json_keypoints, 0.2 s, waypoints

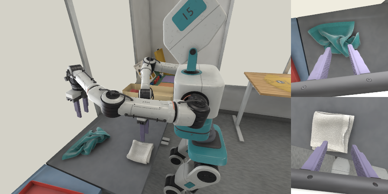R 299 143 104, 4 12 -99, 0 -99 -12, 62. L 656 192 248, 20 -1 -98, -7 -100 0, 44. Base. Camera 89 689 676, 29 -83 -47, -95 -29 -6
{"right": {"points": [293.6, 129.1, 223.5, 298.8, 184.2, 109.4, 298.8, 102.4, 99.6]}, "left": {"points": [632.1, 193.1, 365.3, 653.6, 159.8, 247.6, 658.1, 223.3, 247.7]}, "base": [0.0, 0.0, 0.000]}

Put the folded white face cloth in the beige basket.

{"right": {"points": [301.5, 121.8, 185.8, 304.1, 182.0, 74.2, 303.8, 100.8, 60.7]}, "left": {"points": [632.3, 193.0, 365.0, 653.7, 159.6, 247.4, 658.2, 223.2, 247.4]}, "base": [0.1, 0.0, 0.000]}
